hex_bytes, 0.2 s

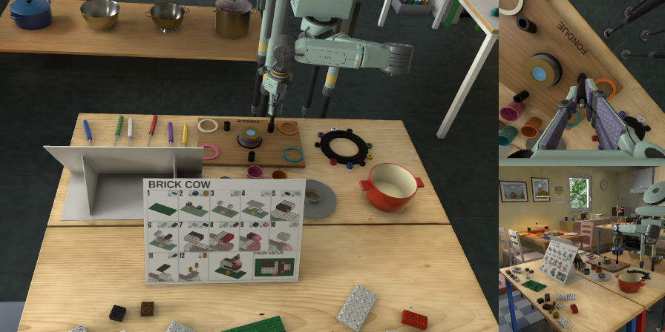R 181 1017 1294, 0 100 0, 67 0 75, 12. Base. Camera 1139, 7 71 70, 100 -9 0

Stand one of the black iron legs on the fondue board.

7FF80485B800800800FF2800800800
